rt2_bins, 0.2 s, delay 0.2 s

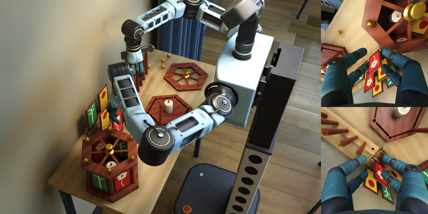R 482 14 222, -1 0 -100, -69 72 1, 28, tips 19 -22 131, 19 22 131, -19 22 131, -19 -21 131. L 405 279 246, 0 0 -100, 72 69 0, 27, tips 18 22 131, 19 -22 131, -19 -22 131, -19 22 131. Base. Camera -65 1085 1285, 25 -64 -73, -92 -39 2

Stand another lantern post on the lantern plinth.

0 129 127 127 128 128 128 191 128 128 128 128 128 128 128 128 128 128 128 128 128 128 128 128 128 128 191 128 128 128 128 128 128 128 128 128 128 128 128 128 128 128
